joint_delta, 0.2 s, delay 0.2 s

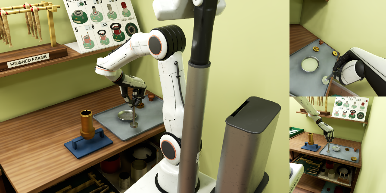R joints 11 10 115 -70 78 94, 495 -250 175, -2 -10 -100, -21 -97 10, 0, tips 21 57 176, 34 80 178, 8 76 176, -14 60 80, -31 60 72. Torso joints 471. Base. Camera -371 759 923, 54 -69 -47, -78 -62 2

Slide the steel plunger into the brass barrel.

R493489493501516478500t502515495i497489496m500496499r500502499l501500500 B500500500
